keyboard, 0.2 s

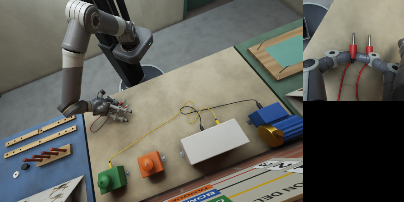R -331 750 313, 54 78 31, 64 -15 -75, 8, tips 0 -18 158, 30 102 173, 0 14 160, -30 111 168. Base. Camera 761, -15 91 39, 99 16 0

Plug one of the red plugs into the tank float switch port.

> d1 r13 x8 index 0 -4 2 ring 0 -1 1
